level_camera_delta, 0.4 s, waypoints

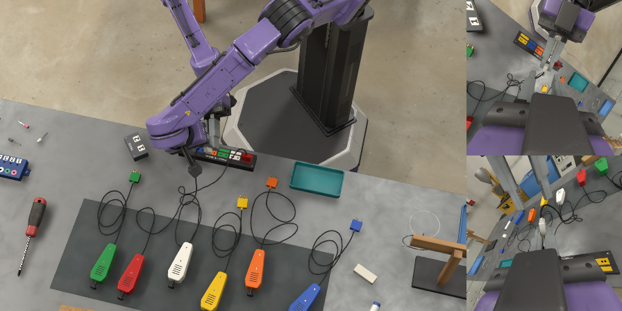R -89 1644 961, 4 26 -96, -90 42 8, 9. L -113 1584 929, 27 89 35, 93 -34 13, 35. Camera 1755, -2 87 49, 100 2 0

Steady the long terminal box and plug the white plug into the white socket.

R500500500499496516491 L512528510504520504491
